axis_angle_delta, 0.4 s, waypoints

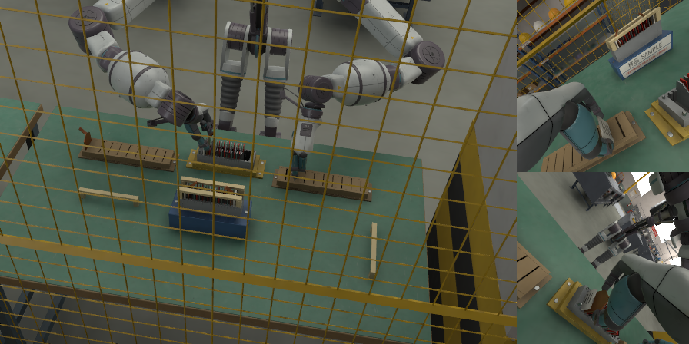R 597 -68 106, -1 39 -92, -100 0 1, 29, tips 22 24 153, 22 91 155, 9 55 80. L 630 224 70, 0 0 -100, -100 1 0, 30, tips 22 -23 153, 22 -92 155, 9 -54 92. Base. Camera 2002 209 1420, -70 -5 -71, -14 99 6

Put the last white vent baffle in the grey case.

right position: -0.1 0.0 -2.3; gripper: 1.4; thumb: 0.0 0.6 -0.1; index: 0.1 -0.6 -0.1; middle: 0.0 0.0 0.0
left position: 0.0 0.0 0.1; gripper: 1.4; thumb: 0.0 -0.6 -0.1; index: 0.1 0.6 -0.1; middle: 0.0 0.1 -0.7
base: 0.0 0.0 0.0
